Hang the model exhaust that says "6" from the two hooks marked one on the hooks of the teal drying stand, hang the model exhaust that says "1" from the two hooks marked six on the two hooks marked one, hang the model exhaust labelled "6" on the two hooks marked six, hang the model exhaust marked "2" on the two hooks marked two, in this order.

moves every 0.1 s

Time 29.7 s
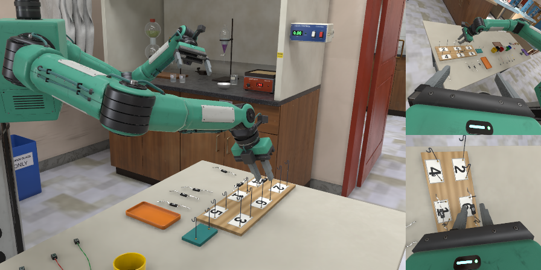C517 R550617518542590514579472446030e464548443 L496551611519549415410474465110e418580688

R479488506501512501500
R476492506502516501500
R476495507502517501500e501499501
R475497506502518502500e502498502
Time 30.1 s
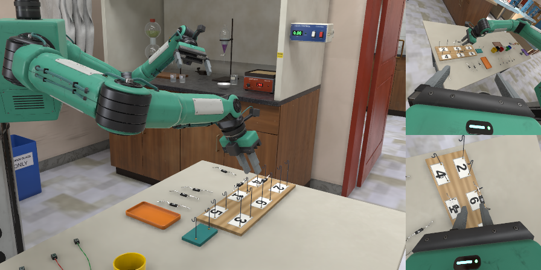C517 R541613520542590508567475430030e463547442 L496551611519549415410474465110e418580688

R475498507503518502500
R474499507503519501500
R474499507503519501500
R474499507503518501500
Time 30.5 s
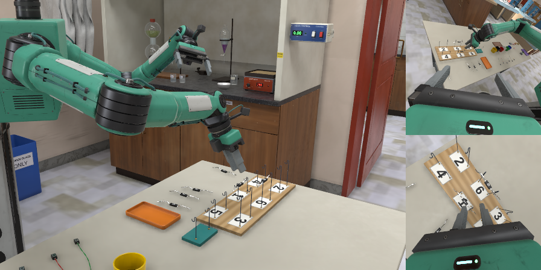C517 R531613523542591501546480413030e463547442 L496551611519549415410474465110e418580688

R474499507503518501500
R474499507503519501500
R473499507504519500500
R473499506504518500500
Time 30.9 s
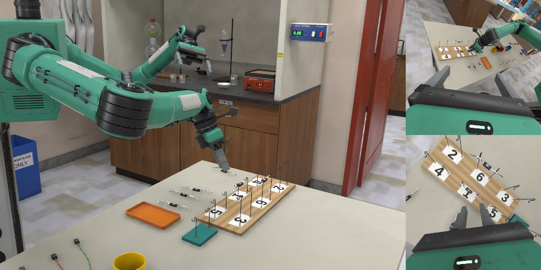C517 R520613526540591495521485403030e463549443 L496551611519549415410474465110e418580688

R474499506503518500500
R474499506503518500500
R474501506503519499500e504506506
R474502506503519499500e505506508
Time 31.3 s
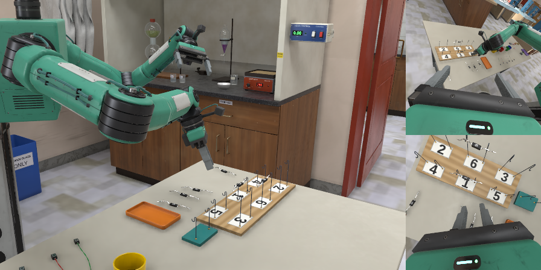C517 R511613527538592490498490401030e464552444 L496551611519549415410474465110e418580688

R474503507503518499500e505508509
R475506506503518498500e504511509
R476509505503518498500
R478511505502518499500
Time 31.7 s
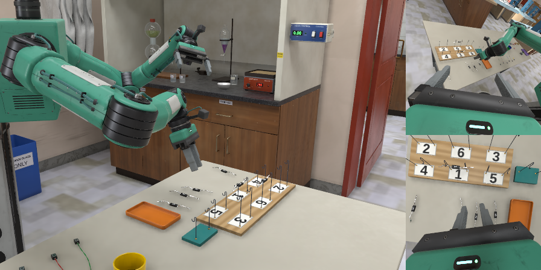C517 R500615530537592484471495404030e465556447 L496551611519549415410474465110e418580688

R480515504502518499500
R484517504502516498500
R488518502501513498500
R492518502501510499500
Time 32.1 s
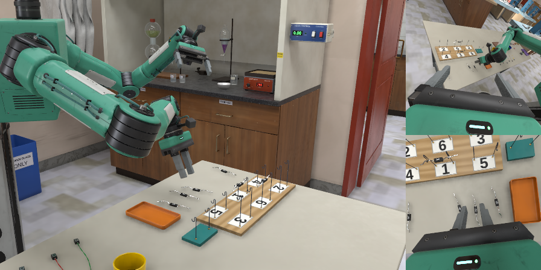C517 R493623531534591478446499416030e466563451 L496551611519549415410474465110e418580688

R495516501501506499500
R497514500
R498509500500500500500
R499505500
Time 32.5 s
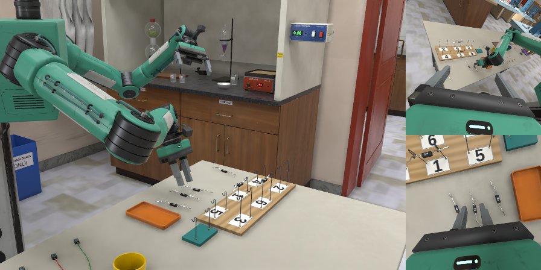C517 R491629532533591477442500419030e465566452 L496551611519549415410474465110e418580688

hold
R499500500
hold
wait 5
R499502500
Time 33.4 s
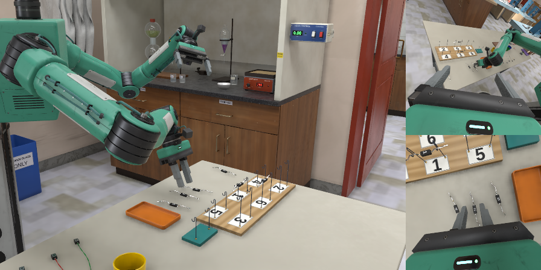C517 R491630532533591477442500418030e465567452 L496551611519549415410474465110e418580688

R499505500500499500500
R498508500
R498511501500498500500
R498512501e501502503
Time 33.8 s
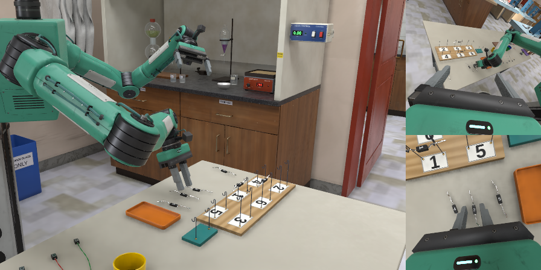C517 R491633532533591477444500417030e464568453 L496551611519549415410474465110e418580688

R499511500
R499509500
R498507500
R499504500
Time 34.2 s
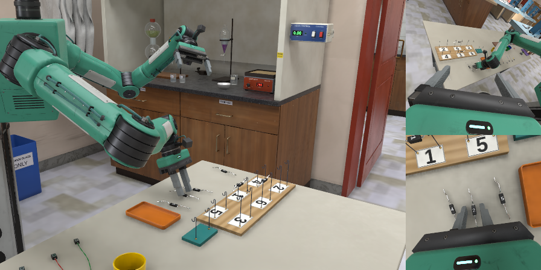C517 R491638532533592477444500417030e464569453 L496551611519549415410474465110e418580688

hold
R499500500
R499500500500500500477
hold
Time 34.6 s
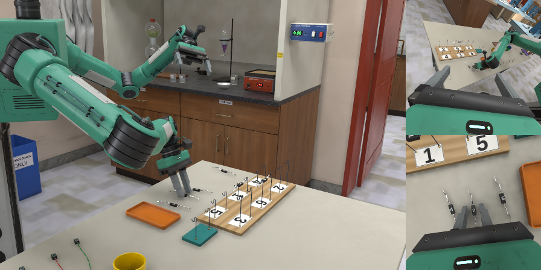C517 R491638532533592477444500417018e464569453 L496551611519549415410474465110e418580688

hold
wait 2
R499498500500500500497
hold
hold
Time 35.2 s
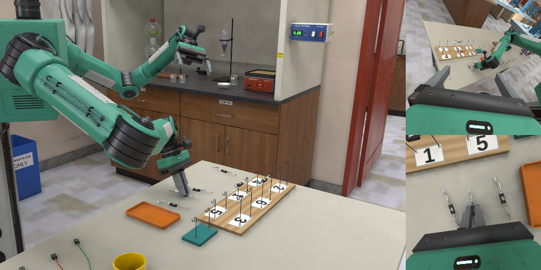C517 R491638532533592478444500417009e464569453 L496551611519549415410474465110e418580688

hold
R499495500
R499489500
R500480500499498500500
R501473501499495500500
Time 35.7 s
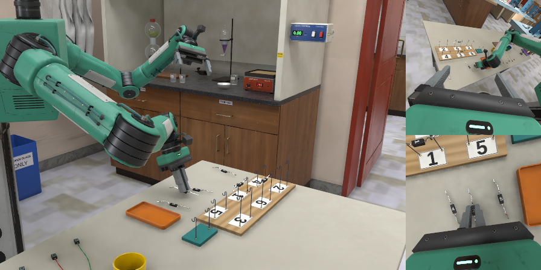C517 R491635532533592477444500417009e465567453 L496551611519549415410474465110e418580688

R502469502499490500500
R505467502499485501500
R509468502499483501500
R513469503499482501500e503477493
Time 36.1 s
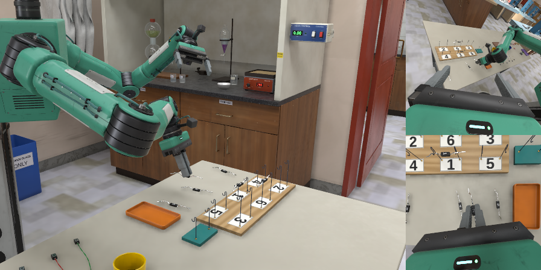C517 R494621533537591483462498407009e465560450 L496551611519549415410474465110e418580688

R517471504498482501500
R522474505498482501500
R526480505498482500500
R530485505498482500500
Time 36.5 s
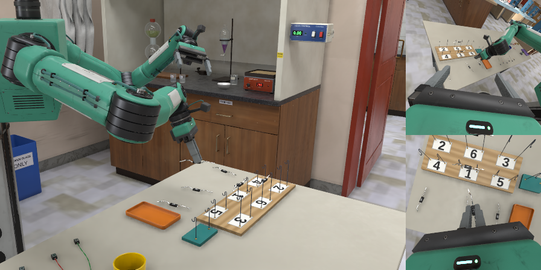C517 R503610534540591490488495401009e467553448 L496551611519549415410474465110e418580688

R533490506498481500500
R534494507498481500500
R534497507498481500500
R534499507498481499500
